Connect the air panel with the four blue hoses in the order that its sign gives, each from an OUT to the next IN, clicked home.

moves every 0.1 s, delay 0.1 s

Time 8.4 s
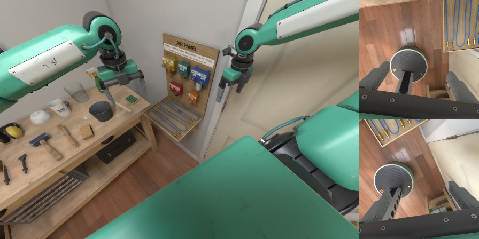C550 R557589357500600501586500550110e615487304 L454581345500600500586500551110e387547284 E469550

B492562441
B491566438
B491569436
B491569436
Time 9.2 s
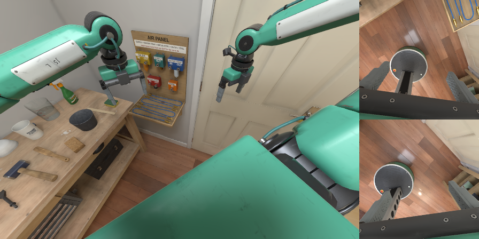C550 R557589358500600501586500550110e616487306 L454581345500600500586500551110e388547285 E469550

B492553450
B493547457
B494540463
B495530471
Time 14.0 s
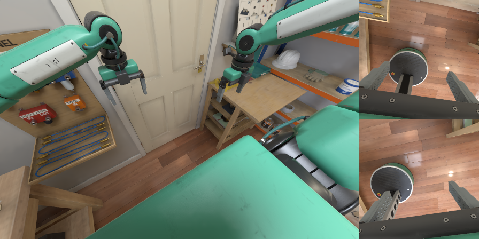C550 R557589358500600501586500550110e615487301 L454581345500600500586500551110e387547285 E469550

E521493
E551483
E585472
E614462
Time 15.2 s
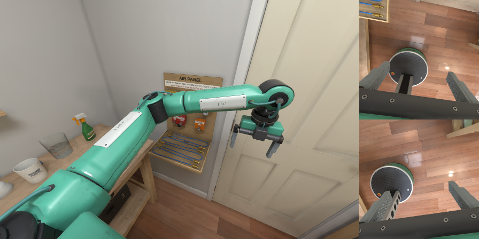C531 R636595255500600500590500457110e621493175 L568587333500600500590500457110e480552355 E525532

hold
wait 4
L499500497498499499500
L500501494495497497500e498503501
L501503491492495496500e493505503
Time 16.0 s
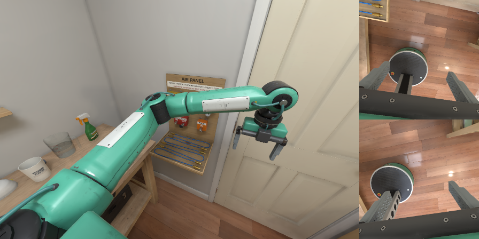C531 R636595253500600500590500456110e620493174 L569587332500600499590499457110e481553355 E526532

L501503487489493495500e491508504
L502502483485491493500e488509505
L503501480481488492500e487510505
L505497478477485492500e485510505
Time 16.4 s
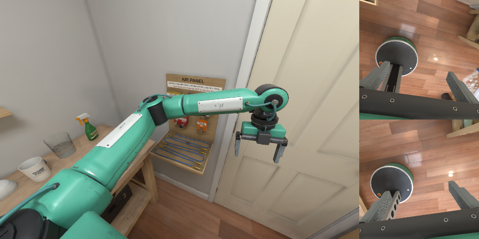C531 R636595253500600500590500456110e620493174 L570589326509598483594486467110e477556357 E526532

L505493477474482493500e481515506
L506487477470479494500e479515506
L506481479466477494500e476517506
L507475483462475496500e473520506
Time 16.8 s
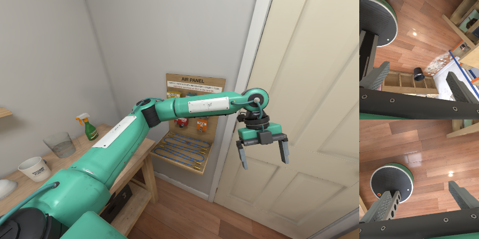C531 R636595253501600500590500456110e620493173 L573586317527584453596471501110e469560359 E526532

L507467490459474498500e474520504
Re501502502 L506463499456472500500e470520503
L505459510452470503500e469520502
L504459523448470505500e466520501
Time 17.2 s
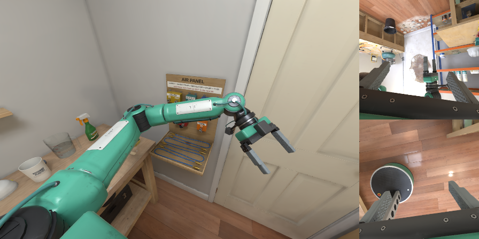C531 R636595253500600500590500456110e621493174 L577574313553546429583485553110e457568361 E526532

L502461537446471506500e467520499
L499469550444471508500e465522497
L494477562442471509500e464518496
L489490571440472510500e463519494
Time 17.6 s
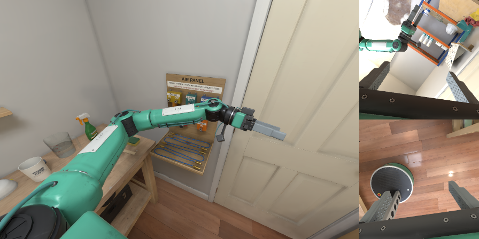C531 R636595253501600500590500456110e621493174 L579558328582500442551547572110e443576361 E526532

L482504576439473510500e463519492
L476517577440473509500
L469533575441473509500
L463545569443473509500
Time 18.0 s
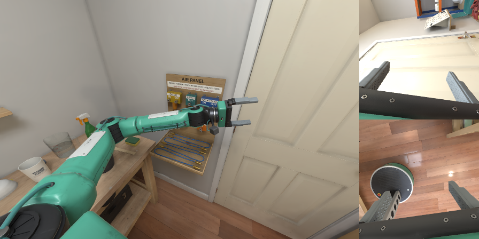C531 R636595253500600500590500456110e621493173 L572559360598483492518597517110e427582358 E526532

L458555559445474508500
L452563548446474508500
L448566536450474508500e472508487
L447566523454474509500
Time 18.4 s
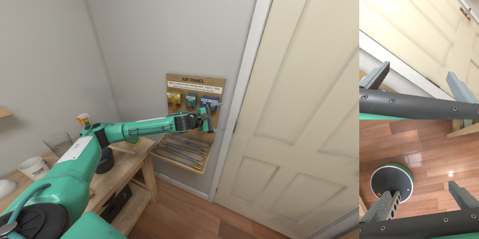C531 R636595253500600500590500456110e621493173 L555582386593509536514581443110e412585353 E526532

L446565512458475509500
L448559502463477509500
L449554495466479509500
L453546489470481509500
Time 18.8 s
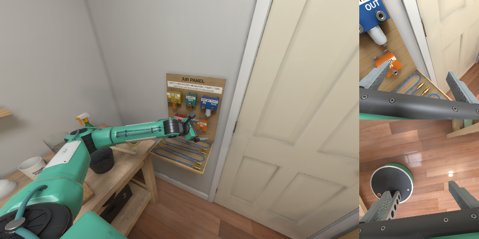C531 R636595253501600500590500456110e621493174 L532610392572548549535537414110e401588348 E526532

L458538486475483508500
L463531485479485507500
L469524486483488507500
L477517488487491506500
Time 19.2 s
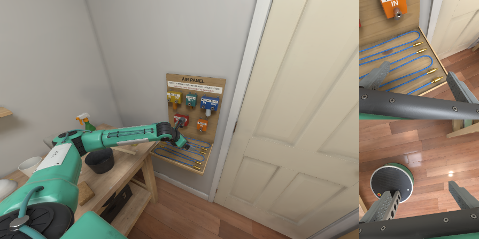C531 R636595253501600500590500456110e621493174 L513627387553574542555508417110e394587344 E526532

L483512490491494504500
L490507493495497502500
L496502497498499501500
hold
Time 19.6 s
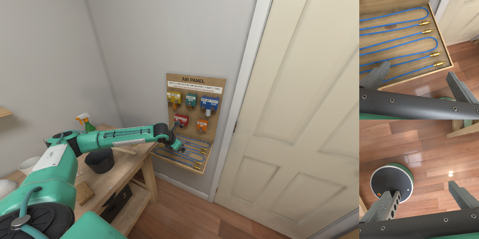C531 R636595253501600500590500456110e621493174 L505633383544582536563500422110e391587342 E526532

hold
hold
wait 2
L500498498
hold
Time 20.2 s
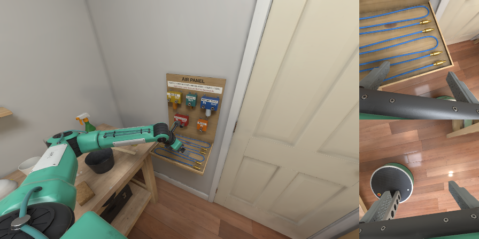C531 R636595253501600500590500456110e621493174 L505633383543583535563500422110e391587342 E526532

hold
L499499499
hold
L500499499500500500460
L503501502500502501460
L506503507500504501460
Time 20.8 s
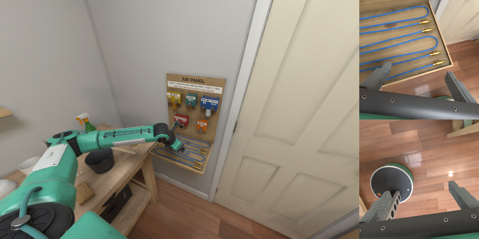C531 R636595253501600500590500456110e621493174 L505633383543583535563500422093e391587342 E526532

L513506514499508502460
L519509521499512503465
L525512528499515504500
L529515532499517504500
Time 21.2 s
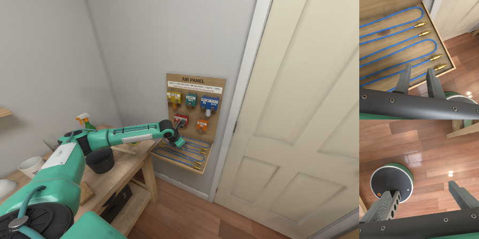C531 R636595253501600500590500456110e621493174 L512637390545585527551501414029e398588346 E526532

L531516533499518504500
L530515533499519505500
L529515533499519505500
L528517532499518504500
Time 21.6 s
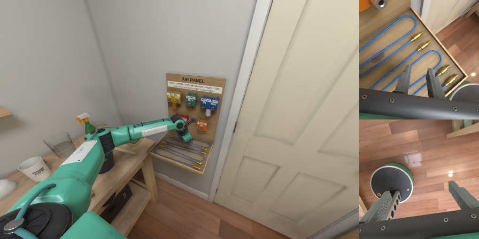C531 R636595253501600500590500456110e621493173 L525644405544589512525501403029e416591353 E526532

L526520527499515504500
L523522521500512503500
L517523513500507502500
L512523507501504501500
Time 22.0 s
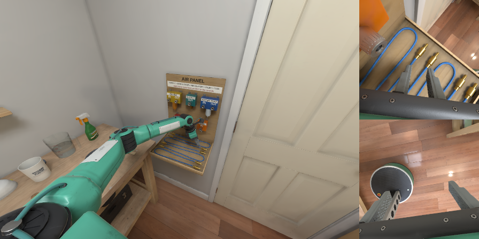C531 R636595253501600500590500456110e620493173 L536653416541591501504500400029e439594357 E526532

L507518502
L503512500
L500505500500499500500
hold
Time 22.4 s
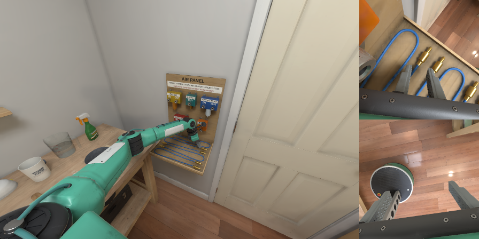C531 R636595253501600500590500456110e621493173 L539660417541591501502500400029e447598356 E526532

hold
L502504499500499500500
L504510499500497500500e509501500
L505515499501497501500
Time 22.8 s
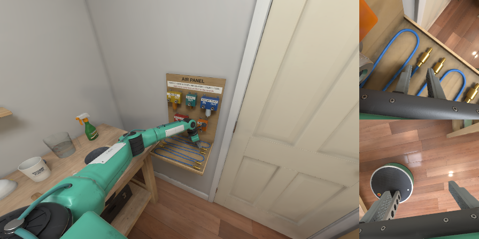C531 R636595253501600500590500456110e621493173 L540662417541591501503500400029e448598356 E526532

L504515499501497501500
L503513498500498500500
L501508499
L499504499
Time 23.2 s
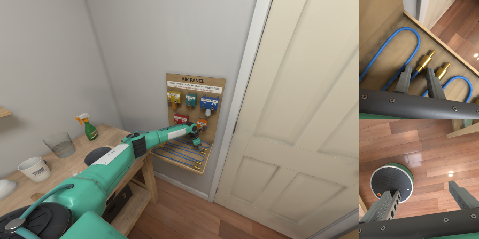C531 R636595253500600500590500456110e620493173 L542668417540592503507500400029e450600356 E526532

hold
hold
hold
L499501499500500500471
hold
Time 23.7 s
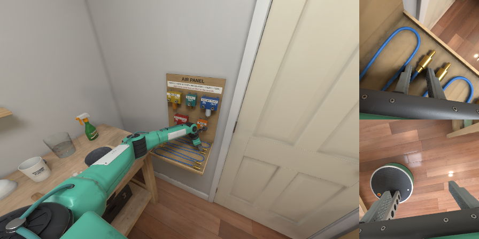C531 R636595253501600500590500456110e621493173 L542668417540591503507500400029e451601355 E526532

hold
hold
hold
hold
L498496498
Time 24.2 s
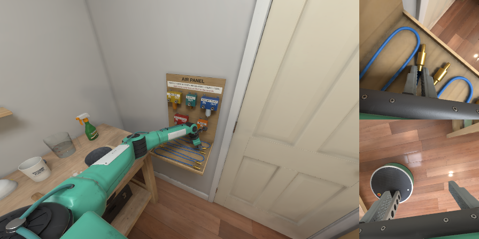C531 R636595253501600500590500456110e621493174 L542668417540591503507500400009e451601356 E526532

L498489495
L497476490
L496466484
L495458479
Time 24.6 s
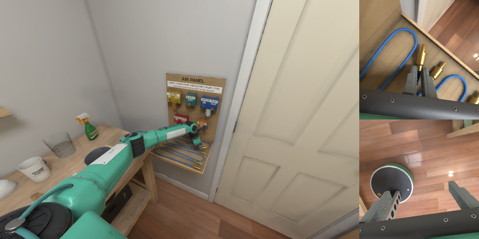C531 R636595253500600500590500456110e620493173 L542664415540592503507500400009e447599356 E526532

L494453476500499500500e477481505
L493452474499498500500e477479504
L492454472499497500500e478482502
L490456472499496500500e479483501
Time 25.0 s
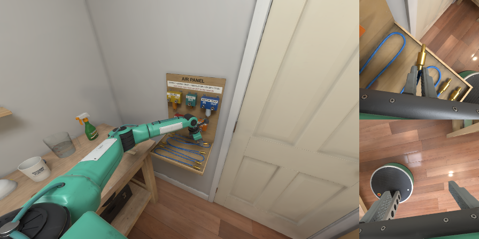C531 R636594253500600500590500456110e621493173 L540645405540592505509501400009e436591358 E526532

L489458474500494500500e479483500
L487460481500491500500e482483500
L485464488499488500500e483485499
L483468496499485499500e485486499
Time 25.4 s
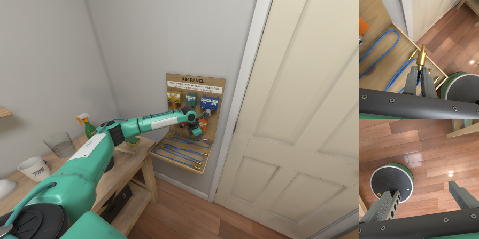C531 R636595253500600500590500456110e621493173 L535627395539592509519501402009e427584358 E526532

L481471502499483499500
L480471505500482500500
L480472506500482500500
L479472508500481500500
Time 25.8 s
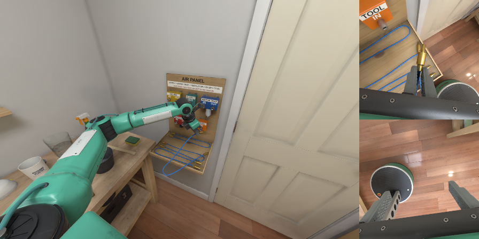C531 R636594253501600500590500456110e621493173 L528614395537591518542500409009e420577357 E526532

L480473509499482500500
L480473512500482500500
L480475513500481500500
L480474513500481500500
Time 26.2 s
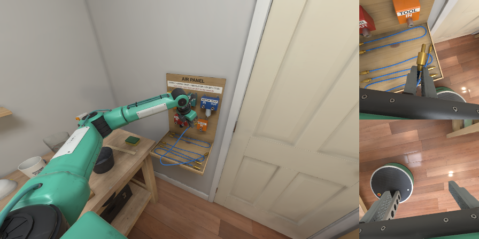C531 R636594253501600500590500456110e621493173 L519603400531591527566500425009e416572357 E526532

L480475513500482500500
L482476515500483500500
L486479516500485500500e504486502
L493485520500488500500
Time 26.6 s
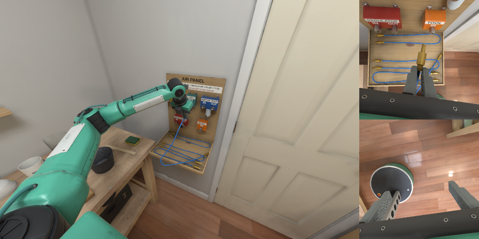C531 R636594253501600500590500456110e621493173 L511592406522591534584500445009e415568357 E526532

L499491523500492500500
L505498524501496500500
L507501522501498500500
L507501516
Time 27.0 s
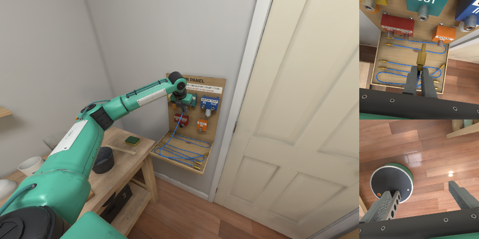C531 R636595253501600500590500456110e621493173 L510588416518591537590500457009e420564358 E526532

L504500509
L501499503
L499499500
hold
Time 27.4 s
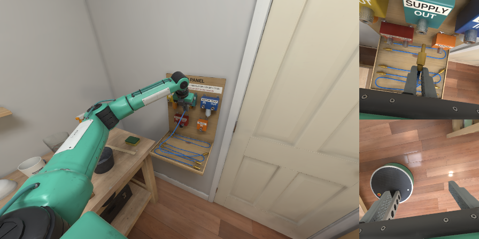C531 R636595253501600500590500456110e621493173 L513589421517591537591500457009e424564359 E526532

hold
hold
hold
hold
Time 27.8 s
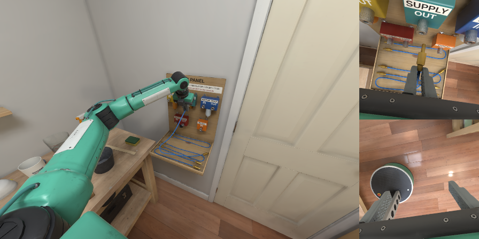C531 R636594253501600500590500456110e621493173 L513589421517591537591500457009e424565359 E526532

hold
hold
L499498503
L498497507
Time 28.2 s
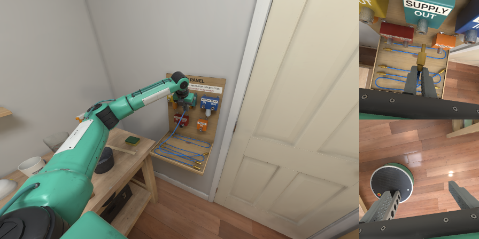C531 R636594253501600500590500456110e621493173 L513589421517591537590500457009e424565359 E526532

L499497511
L501497513501500499500
L503497513
L504498511
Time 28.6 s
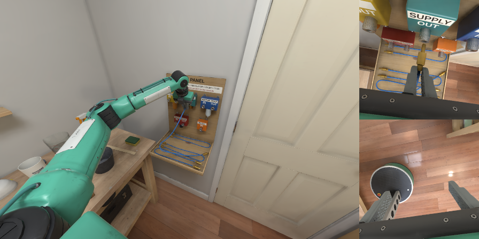C531 R636594253501600500590500456110e621493173 L513588426518591538590500457009e426564360 E526532

L505499512
L506500514
L506500516
L507501519
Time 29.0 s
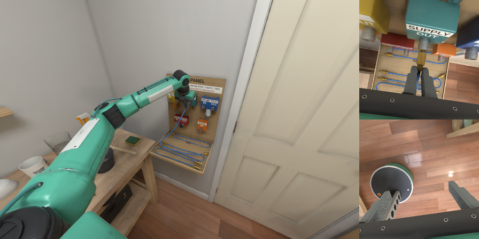C531 R636594254501600501590500456110e621493175 L515588430517592536590500457009e431564362 E526532

L507502516
L505503514
L503503510
L501503505
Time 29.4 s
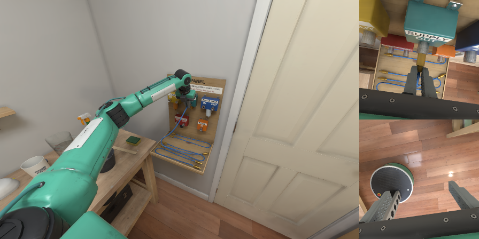C531 R637594254501600501590500456110e622493177 L516588433517592535590500457009e435564364 E526532

L499502501
L498501499e492498499
L499501498
L499501499501500500500
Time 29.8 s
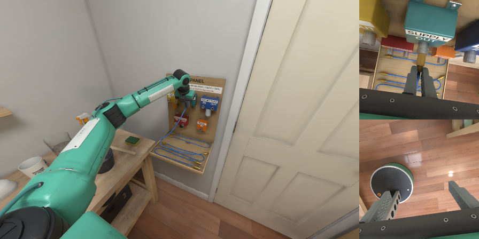C531 R637595254500600500590500456110e622493175 L515588431518591537591500457009e431564361 E526532

hold
hold
hold
hold
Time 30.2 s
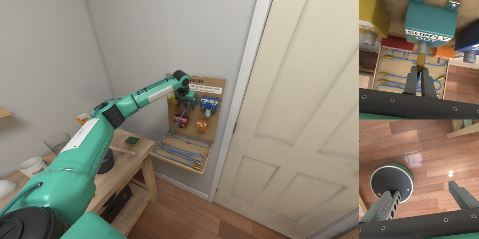C531 R636595253501600500590500456110e621493174 L515588431518591538590500457009e430564361 E526532

hold
L498501498500500500521
hold
hold
hold
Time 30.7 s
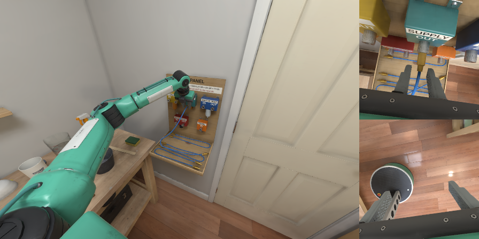C531 R636595253501600500590500456110e621493174 L514589430518591538590500457030e430564360 E526532

L499498496
L497495492
L494493484500501500500
L492492474501503499500
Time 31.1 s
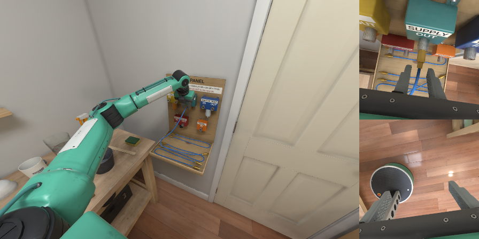C531 R636595253501600500590500456110e621493173 L514588428518591538590500457030e428564360 E526532

L493493464502505499500
L495495455502507499500
L501500451501509499500
L509506452501510499500e487504496
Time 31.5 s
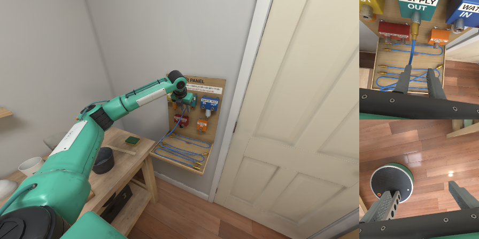C531 R636595253501600500590500456110e621493174 L512586412522589539587500450030e419565358 E526532

L519511454501511499500e498505499
L527513457501511499500e506506502
L531517461501511499500
L531522467501511499500
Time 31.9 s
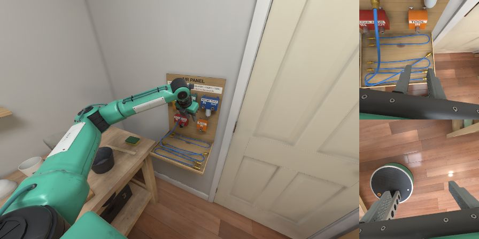C531 R636595253501600500590500456110e621493174 L521590393530588537578501437030e416567357 E526532

L527529473501511498500
L521536480501511498500
L516542486501511499500
L513548492501511499500e502522498
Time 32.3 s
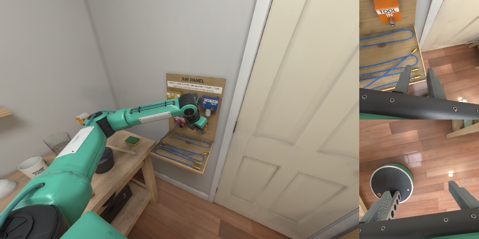C531 R636595253501600500590500456110e621493174 L531604383537587533566500425030e420573358 E526532

L510550497501511498500e498524496
L509550502501511498500e497525495
L508550506501511498500e499524495
L507550510502511498500e502521496
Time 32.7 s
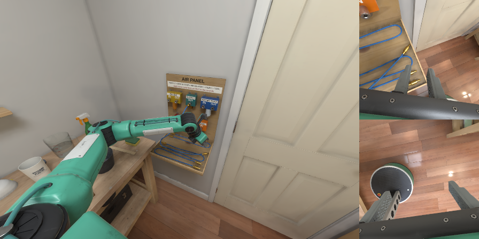C531 R636595253501600500590500456110e621493174 L537626383544586527553500415030e421584357 E526532

L506548515502511498500
L506545520501511498500
L506540524501509498500
L506536528501508498500
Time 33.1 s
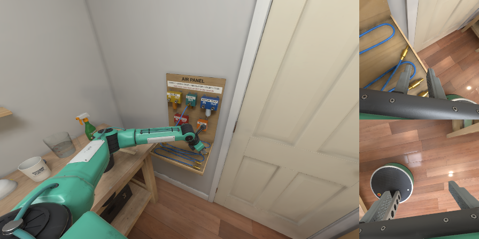C531 R636594253501600500590500456110e621493173 L540647390550584521538500407030e422592355 E526532

L506529528501507499500
L506522525501504499500
L505514519
L504508512500501500500
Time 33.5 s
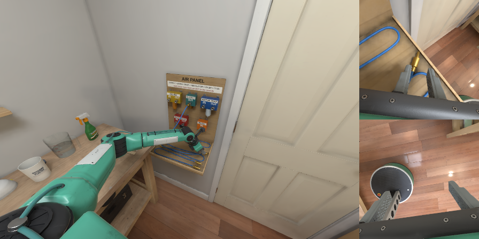C531 R636595253501600500590500456110e621493173 L543659401553583517530500405030e429598354 E526532

L502503506500500500500
hold
hold
hold
L500501500500503500495
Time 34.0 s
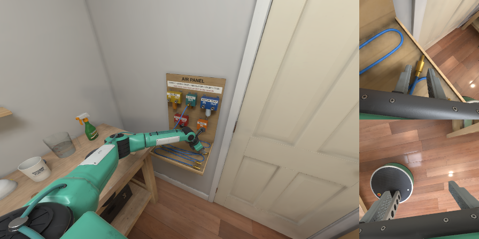C531 R636595253501600500590500456110e621493173 L544661404553583517530500405030e432600355 E526532

L503504500500506501500
L505509500500508501500
L506511500500510501500
L505512499500508501500
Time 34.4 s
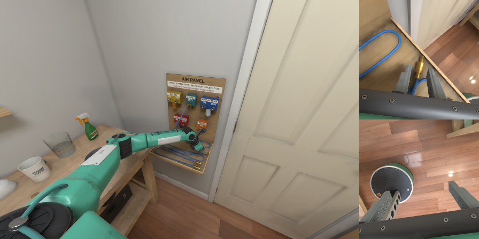C531 R636594253501600500590500456110e621493173 L545663404554584512522500403030e435600355 E526532

L503510499e511502501
L501508499500501500500
L500505500
hold
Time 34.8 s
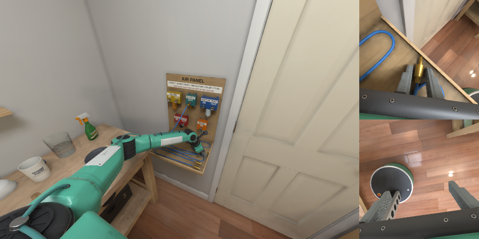C531 R636595253501600500590500456110e620493173 L547667404554584508515500401025e438602355 E526532

hold
hold
L499500500500500500475
hold
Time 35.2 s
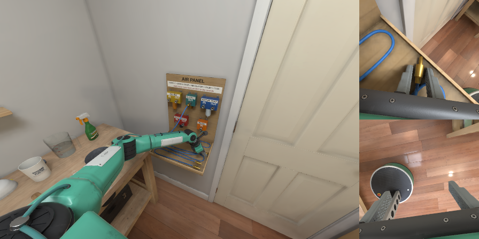C531 R636595253501600500590500456110e621493174 L547668404554584508515500401025e439602355 E526532

hold
hold
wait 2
L498495496500499500500
L497489493500497500500
